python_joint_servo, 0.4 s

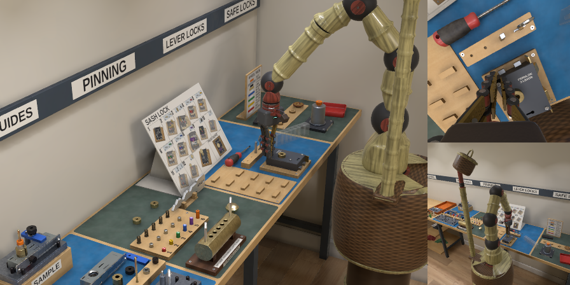R joints -11 -3 35 111 1 37 35, 450 83 65, 0 1 -100, -42 -91 -1, 7. Torso joints 174. Base. Camera -401 2091 1137, 43 -79 -43, -88 -48 0
arm.servo_j([-0.188, -0.055, 0.603, 1.944, 0.010, 0.643, 0.615])
arm.gripper.move(0.007)
torso.move(0.174)
base.move(0.000, 0.000, 0.000)

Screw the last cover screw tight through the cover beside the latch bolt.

arm.servo_j([-0.176, -0.067, 0.602, 1.960, 0.016, 0.636, 1.585])
arm.gripper.move(0.000)
